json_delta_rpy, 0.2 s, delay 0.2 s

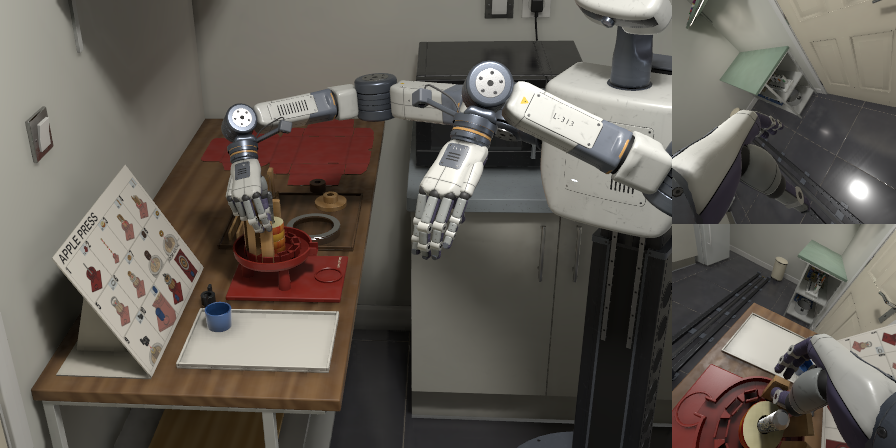R 384 -632 177, -11 24 -97, 88 48 2, 19, tips 15 30 124, 24 64 126, 6 64 125, -10 41 64, -21 39 59. L 621 -71 417, 0 0 -100, -100 0 0, 96, tips 15 12 123, 21 -106 124, 4 -106 125, -13 -107 122, -28 -104 102. Base. Camera 1675 530 1059, -71 -54 -46, -59 81 -4

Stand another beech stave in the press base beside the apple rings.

{"right": {"position": {"x": 0.0, "y": -0.2, "z": 32.2}, "ring": {"ring_x": 0.1, "ring_y": -1.0, "ring_z": 0.7}}}
